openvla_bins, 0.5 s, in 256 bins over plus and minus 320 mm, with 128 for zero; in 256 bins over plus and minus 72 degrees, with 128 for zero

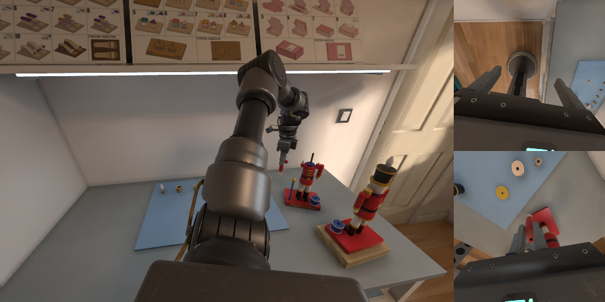R 252 48 785, 0 88 47, 48 -41 78, 16. L -403 132 33, 0 88 47, 9 -46 88, 110. Base. Head -85 28. Camera 636, 0 -88 -47

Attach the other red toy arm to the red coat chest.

150 123 111 128 109 118 0 128 128 128 128 128 128 255 128 128 128 128 128
